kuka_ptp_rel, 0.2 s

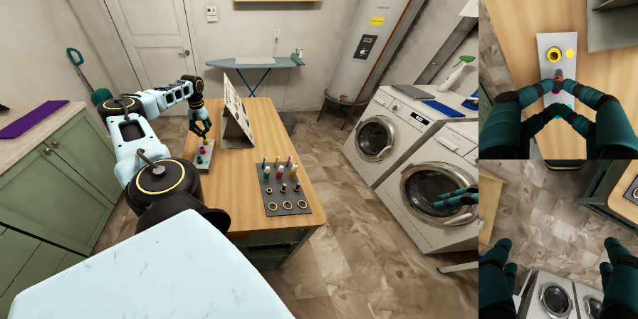R joints 108 12 -97 57 -74 97 135, 566 -70 287, 0 0 -100, 0 100 0, 112, tips 19 -66 131, 19 66 131, -19 66 131, -19 -66 131. L joints 87 104 -92 69 93 -86 109, 267 705 138, 0 -2 -100, 81 -59 1, 8, tips 19 12 130, 19 -12 130, -19 -6 128, -19 5 128. Torso joints 754. Base. Head 59 45. Camera 95 73 596, 36 60 -71, 86 -52 0

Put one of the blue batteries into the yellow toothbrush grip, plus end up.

R: PTP_REL {A1 0.03, A2 0.11, A3 0.01, A4 0.19, A5 0.01, A6 -0.01, A7 0.08}
L: PTP_REL {A1 -0.76, A2 -2.26, A3 -1.31, A4 -4.26, A5 1.40, A6 1.67, A7 -1.09}
L: GRIP(0.0)
